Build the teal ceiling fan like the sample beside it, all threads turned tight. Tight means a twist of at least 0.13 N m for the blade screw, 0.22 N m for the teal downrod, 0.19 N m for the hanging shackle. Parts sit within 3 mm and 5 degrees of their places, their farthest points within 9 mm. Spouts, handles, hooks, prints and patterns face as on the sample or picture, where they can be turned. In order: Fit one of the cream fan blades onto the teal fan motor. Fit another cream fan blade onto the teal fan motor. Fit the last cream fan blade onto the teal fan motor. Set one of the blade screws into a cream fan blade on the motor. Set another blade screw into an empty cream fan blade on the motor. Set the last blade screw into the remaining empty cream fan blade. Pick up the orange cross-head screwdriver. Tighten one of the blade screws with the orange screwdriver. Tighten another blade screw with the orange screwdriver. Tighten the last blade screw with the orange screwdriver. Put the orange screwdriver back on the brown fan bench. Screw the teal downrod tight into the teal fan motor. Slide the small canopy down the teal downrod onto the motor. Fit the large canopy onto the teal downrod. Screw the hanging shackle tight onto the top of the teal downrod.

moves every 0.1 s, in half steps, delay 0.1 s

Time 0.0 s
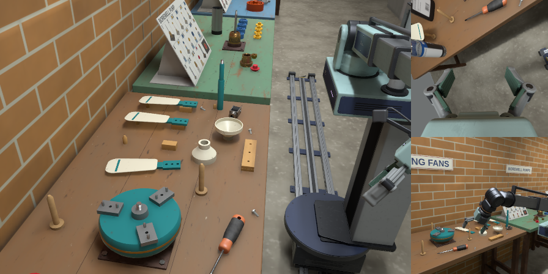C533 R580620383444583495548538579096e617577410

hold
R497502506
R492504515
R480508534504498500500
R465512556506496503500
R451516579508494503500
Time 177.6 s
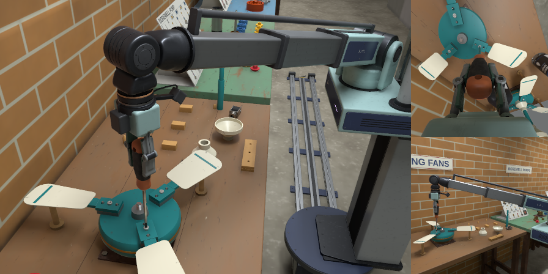C533 R471613395500600500561500421035e489562413

R502502496500634498500
R501502496500634498500
R501502496500634498500
R501502496500634500500
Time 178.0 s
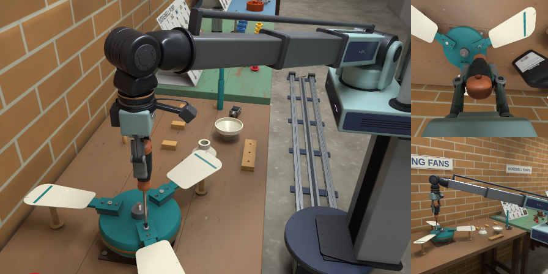C533 R471613395500600500487500401035e489562412

R501502496500634500500
R501502496500634500500
R499502496500634498500
R497502496500634498500
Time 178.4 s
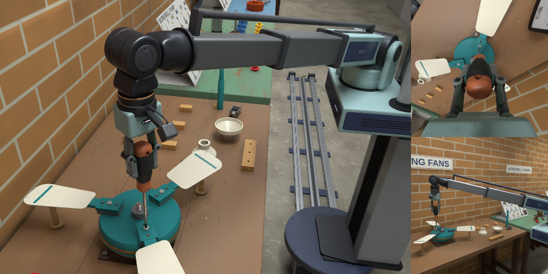C533 R471613394499600500421499439035e489562411

R497502496500634498500
R496502498500634498500
R496502500500628500500
R498502500500606500500
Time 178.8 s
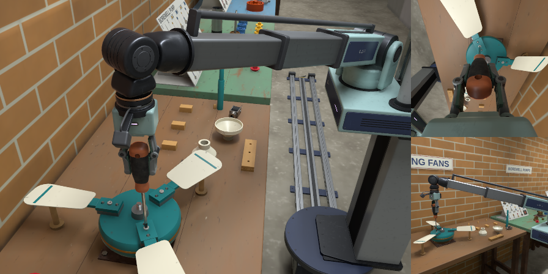C533 R471613394500600500401500514035e488562411

R498502500500580500500
R498502500500546500500
R498502500500522498500
hold
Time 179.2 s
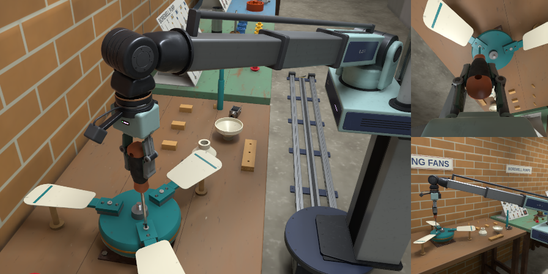C533 R470613394500600500416500555035e488562411

R500502500
hold
hold
R500496500500482500500
R500492498500462500500
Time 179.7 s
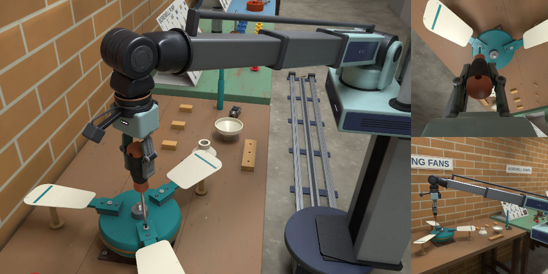C533 R470613394500600500417500556035e488562411

R502490498500424500500
R504492499500392500500
R504496501500370500500
R504500502500362500500
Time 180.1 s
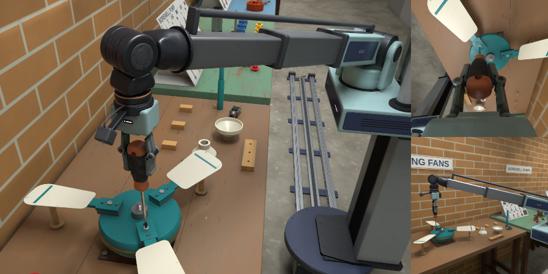C533 R471612394500600500403500522035e488561410

R504500502500360500500
R504500502500360500500
R504500502500360500500
R503498504500358500500
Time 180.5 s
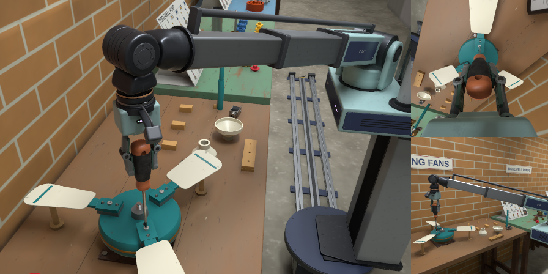C533 R471612394500600500417500444035e489561411

R501498506500358500500
R499498506500358500500
R499500504500358500500
R499500504500358500500
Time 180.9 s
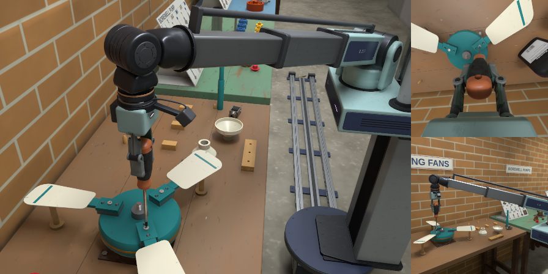C533 R472612395500600500485500401035e489561412

R498500504500358500500
R496500503500358500500
R496500503500358500500
R496500501500360500500
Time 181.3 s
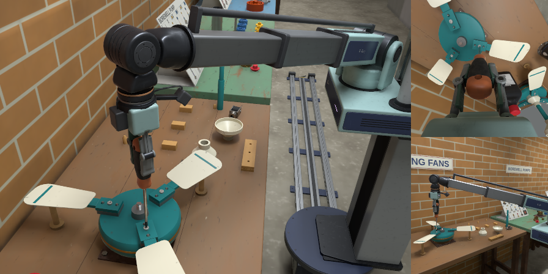C533 R471612395500600500564500423035e489561412

R496500501500360500500
R496500499500358500500
R494500499500358500500
R496498499500358500500
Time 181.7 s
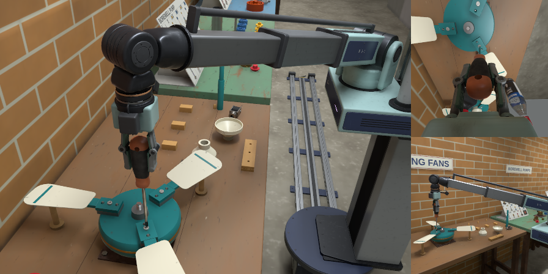C533 R471612396500600500600500495035e488561412

R496498498500358502500
R496500498500364502500
R499506496500388500500
R498512498500422500500
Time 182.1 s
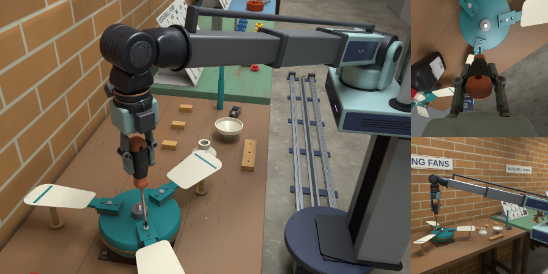C533 R470612395500600500571500570035e488561412

R500510498500472500500
R500506502500520500500
R502502502500570500500
R501502504500608500500
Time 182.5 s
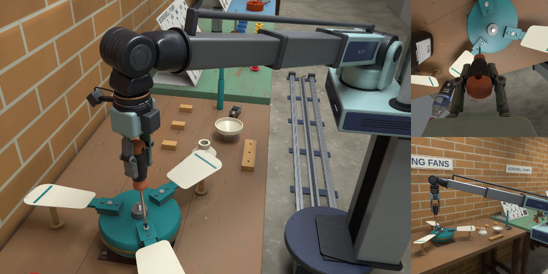C533 R470613395500600500550500587035e487562412

R504502502500630500500
R504502502500638500500
R504502502500640498500
R504502501500640498500
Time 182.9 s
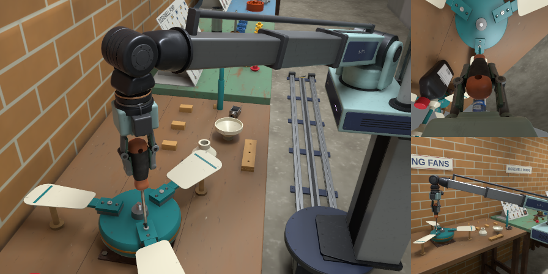C533 R470613395500600500593500536035e488562412

R504502501500640498500
R506502499500640500500
R506502499500640500500
R504502497500640498500
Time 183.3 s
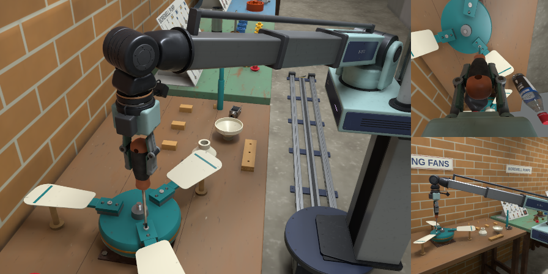C533 R471613396500600500590500456035e489562413

R502502496500642498500
R502502496500642498500
R502502496500640498500
R502502496500640500500
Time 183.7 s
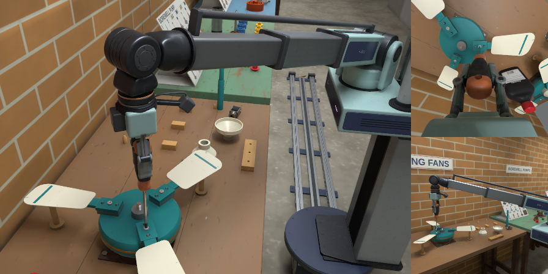C533 R471613395500600500528500404035e489562412

R501502494500640500500
R499502494500640498500
R497502496500640498500
R497502496498640498500
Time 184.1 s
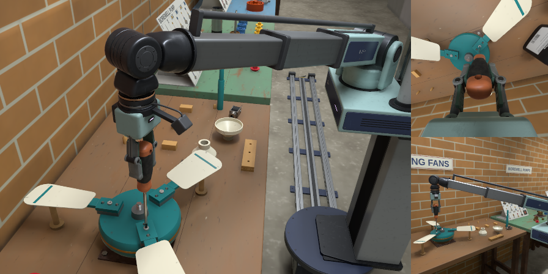C533 R472613394500600500448500414035e489562411

R496502498500642500500
R496502498500642500500
R496502498500642500500
R496502499500636500500
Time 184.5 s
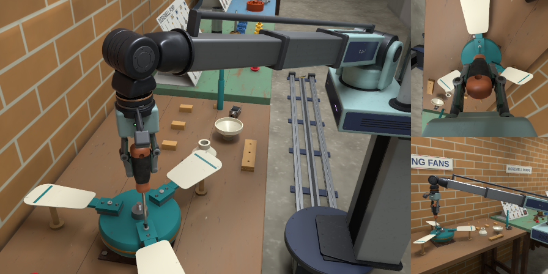C533 R471614394500600500402500480035e488562411

R496502499500612500500
R498502500500582500500
R498502500500548500500
hold
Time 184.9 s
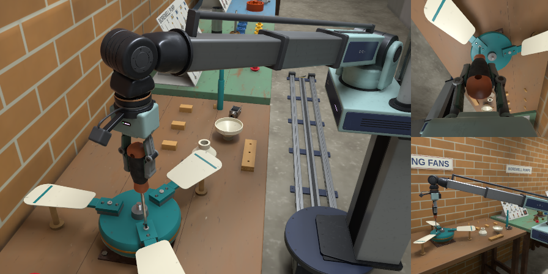C533 R470614394500600500412500547035e488562411

hold
hold
hold
R500496500500484500500
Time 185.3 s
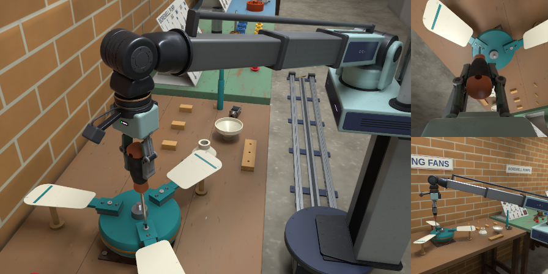C533 R470614394500600500417500556035e488562410

R500492500500462500500
R502490500500424500500
R504492501500392500500
R506496501500370500500
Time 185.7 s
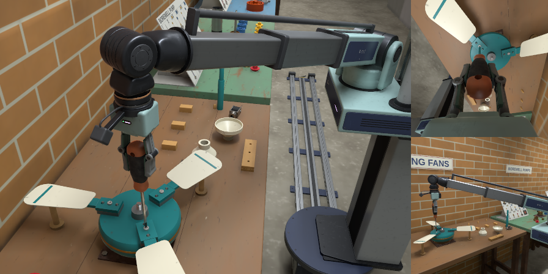C533 R470613394500600500405500531035e488561411

R506500501500362500500
R504500501500360500500
R504500502500360500500
R504500502500358500500
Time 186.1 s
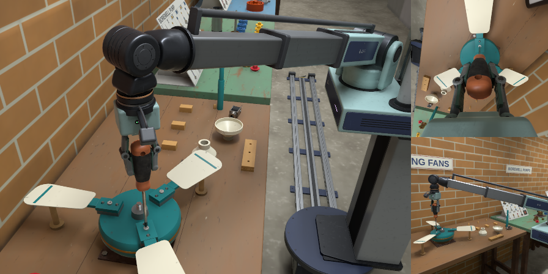C533 R471612394500600500412500453035e489561411

R503498504500358500500
R501498504500358500500
R499500506500358500500
R499500506500358500500
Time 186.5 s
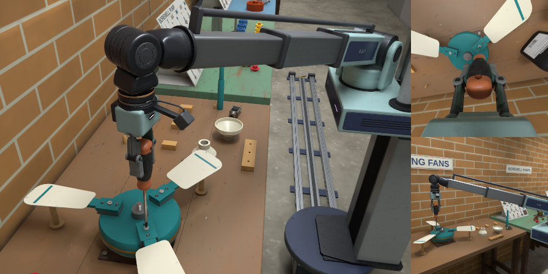C533 R472612394500600500475500403035e489561411

R497500506500358500500
R498500504500360500500
R496500503500360500500
R496500501500358500500
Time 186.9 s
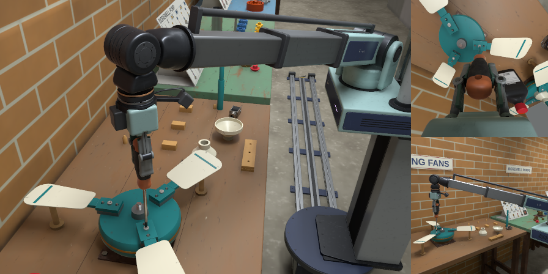C533 R471612395500600500555500417035e489561412

R496498501500358500500
R496498501500358500500
R496500501500358500500
R496500499500358502500
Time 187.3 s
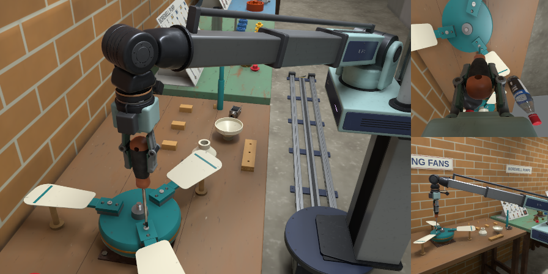C533 R471612396500600500599500485035e488561413

R496500498500358502500
R496500498500358502500
R496500498500364500500
R496506498500388500500
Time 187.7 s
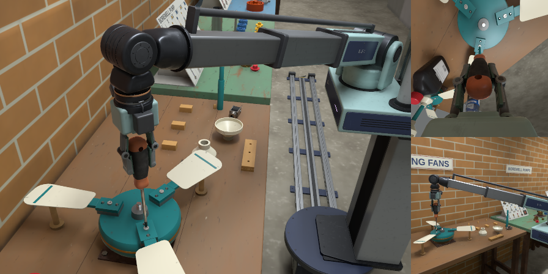C533 R470612395500600500577500563035e488561412

R498510498500422500500
R500510498500474500500
R502504500500520500500
R502502502500570500500
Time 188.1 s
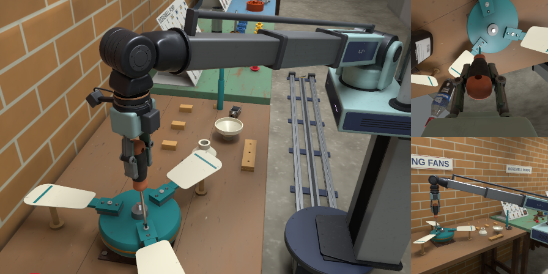C533 R470614395500600500547500588035e487562412

R501502504500606500500
R504502502500630500500
R504502502500638498500
R504502501500640498500
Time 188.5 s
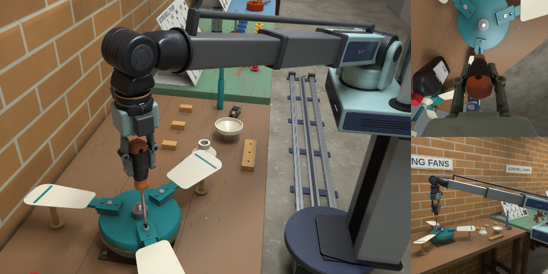C533 R470614395500600500589501545035e488562412

R504502501500640498500
R506502501500640498500
R506502499500640500500
R504502499500640498500
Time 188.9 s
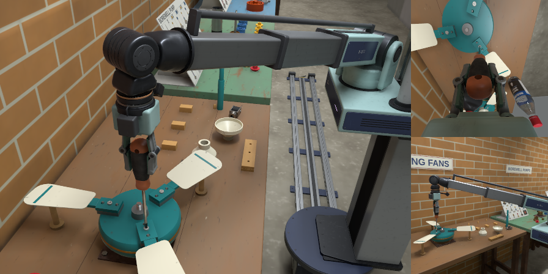C533 R471614396500600500594500465035e488562413

R504502497500640498500
R502502496500640498500
R502502496500642498500
R502502496500642500500
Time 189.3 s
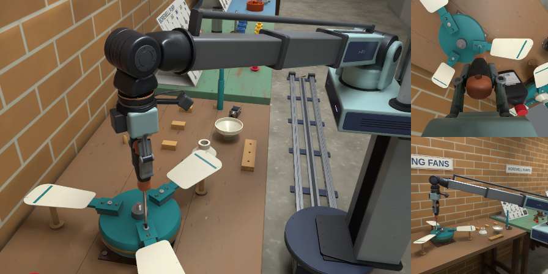C533 R471614395500600500538500408035e489562412

R501502494500642500500
R501502494500640500500
R499502494500640498500
R499502496498640500500
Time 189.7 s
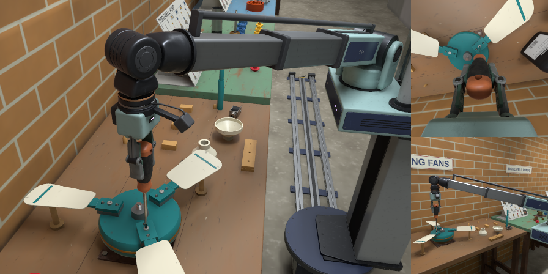C533 R472614394500600500457500410035e489562411

R497502496498640500500
R496502498500640500500
R496502498500640500500
R496502499500642500500
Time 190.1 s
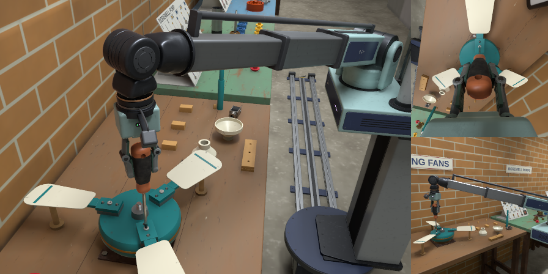C533 R471614394500600500405500470035e489562411

R496502499500636500500
R496502499500614500500
R496502499500584500500
R498502500500548500500
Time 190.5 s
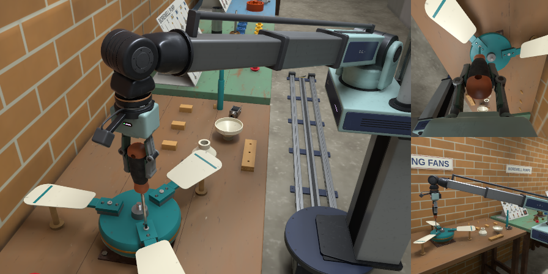C533 R470614394500600500410500543035e488562411

hold
hold
R500502500500502500500
hold
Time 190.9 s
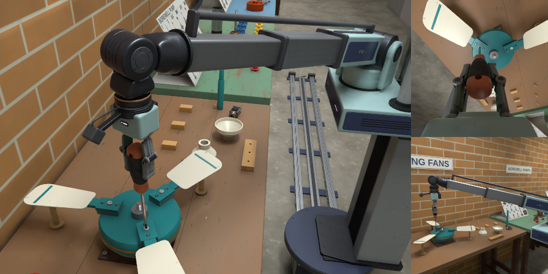C533 R470614394500600500417500556035e488562410

hold
hold
R500496500500482500500
R500492500500462500500
R502490500500424500500
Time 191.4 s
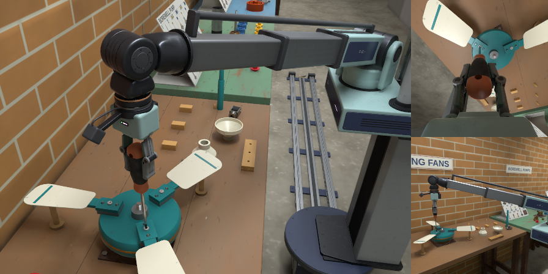C533 R470614394500600500416500555035e488562411

R504492501500392500500
R504496499500370500500
R504500501500362500500
R504500501500360500500
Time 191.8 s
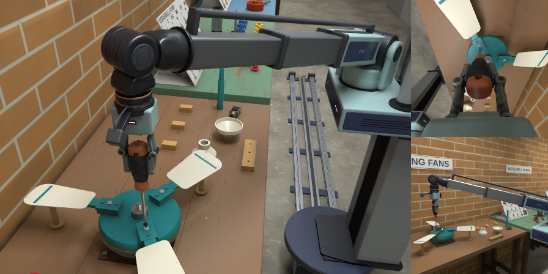C533 R471613394500600500400500503035e488561411

R506500503500358500500
R503500504500358500500
R503498504500358500500
R501498504500358500500
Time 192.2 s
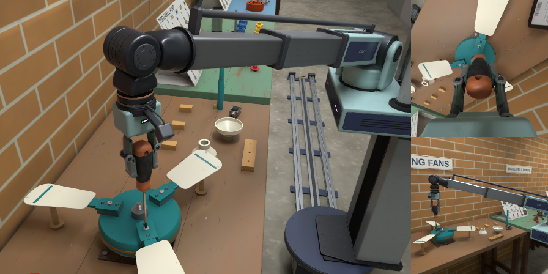C533 R471613394500600500430500428035e489561411

R501498504500358500500
R499500506500358500500
R497500506500358500500
R497500506500358500500
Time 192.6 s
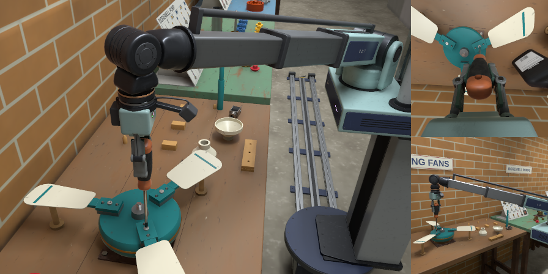C533 R472612395500600500507500400035e489561412

R498500504500360500500
R496500501500360500500
R496500501500358500500
R494500501500358500500
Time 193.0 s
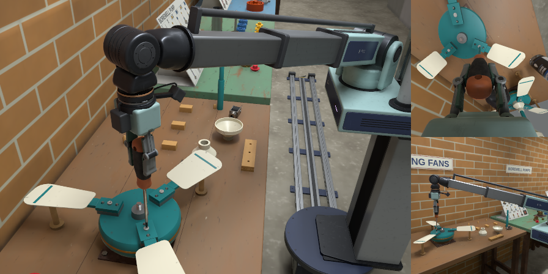C533 R471613396500600500578499437035e489561413

R496500501500358502500
R494500499500358502500
R496500498500358502500
R496498498500358500500
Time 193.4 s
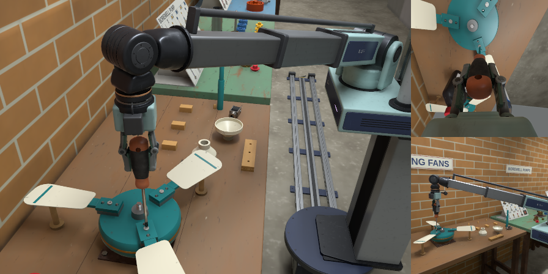C533 R470613396500600500599500516035e488561413

R496500498500364500500
R498504498500388500500
R498510498500422500500
R500510498500472500500
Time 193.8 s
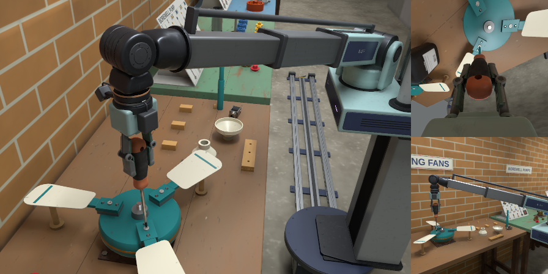C533 R470613395500600500558500581035e487561412

R500506500500520500500
R502502502500570500500
R502502502500608500500
R504502502500630500500
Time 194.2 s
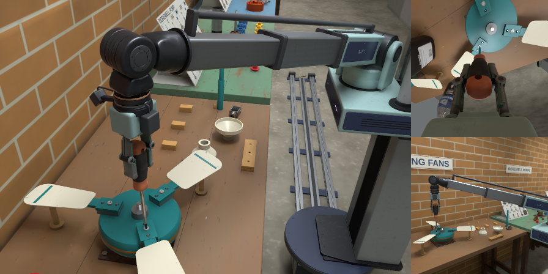C533 R470614395500600500559500581035e487562412

R504502502500638500500
R504502502500640500500
R504502501500640498500
R504502501500640498500
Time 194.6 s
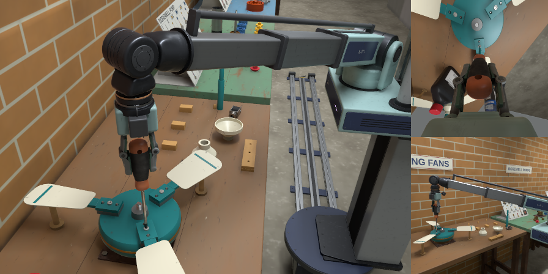C533 R470614396500600500599501516034e488562413

R504502499500640498500
R506502499500640500500
R504502497500640500500
R504502497500642500500
